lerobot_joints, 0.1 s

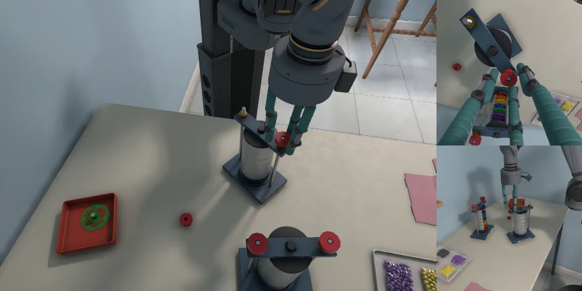R joints 28 8 14 110 -18 65 -70, 454 -260 224, -1 -1 -100, -30 95 0, 41. Torso joints 797. Base. Camera 668 -539 657, -50 30 -81, 54 84 -2
{"j1.pos": 27.7, "j2.pos": 8.0, "j3.pos": 14.3, "j4.pos": 110.4, "j5.pos": -18.3, "j6.pos": 65.0, "j7.pos": -70.3, "grip.pos": 32, "t1.pos": 796.5, "forward.pos": 0.0, "left.pos": 0.0, "turn_left.pos": 0.0}

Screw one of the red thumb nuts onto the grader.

{"j1.pos": 32.0, "j2.pos": 1.8, "j3.pos": 13.8, "j4.pos": 111.1, "j5.pos": -17.8, "j6.pos": 64.3, "j7.pos": -95.8, "grip.pos": 32, "t1.pos": 796.5, "forward.pos": 0.1, "left.pos": 0.1, "turn_left.pos": 0.0}
